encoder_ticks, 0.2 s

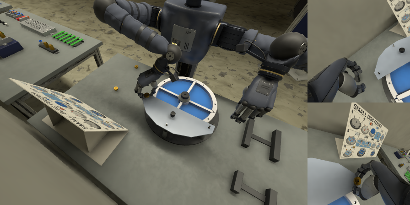R joints 112 6 -107 107 85 -100 143, 458 -10 133, 0 0 -100, 69 -73 0, 29, tips 15 25 124, 24 69 125, 6 69 125, -10 42 57, -22 41 52. L joints 109 85 -81 125 83 -83 41, 440 350 242, 0 0 -100, -100 0 0, 31, tips 15 -24 124, 24 -70 126, 6 -70 125, -10 -40 66, -22 -39 59. Torso joints 603. Base. Camera 815 230 641, -52 -30 -80, -51 86 1
3326,2117,834,3263,3020,906,3674,29,15,25,124,24,69,125,6,69,125,-10,42,57,-22,41,52,3284,3013,1122,3475,2996,1102,2515,31,15,-24,124,24,-70,126,6,-70,125,-10,-40,66,-22,-39,59,603,0,0,2048

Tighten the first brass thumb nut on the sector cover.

3342,2204,824,3382,2885,1038,3449,35,15,22,124,24,72,125,6,72,125,-10,42,62,-21,38,56,3284,3012,1121,3474,2995,1102,2516,31,14,-24,124,24,-71,126,6,-69,125,-10,-41,66,-22,-40,59,603,0,0,2048
